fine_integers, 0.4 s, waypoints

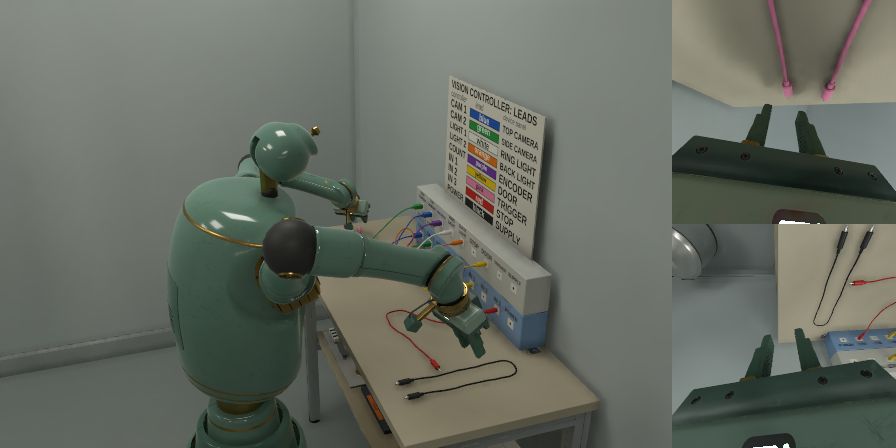R 409 -428 1017, 41 10 -91, -24 97 0, 31. L 517 601 850, 44 56 -70, -79 61 -1, 34. Base. Camera -135 -1414 1766, 25 88 -40, 96 -28 -3
40905,-42836,101695,-3316,26846,739,3060,51666,60144,85025,-10598,21449,4355,3428,0,0,0

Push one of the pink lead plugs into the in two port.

40882,-42870,101693,-3314,26842,739,3060,51655,59968,83925,-10623,21393,4275,3531,-10,1,0
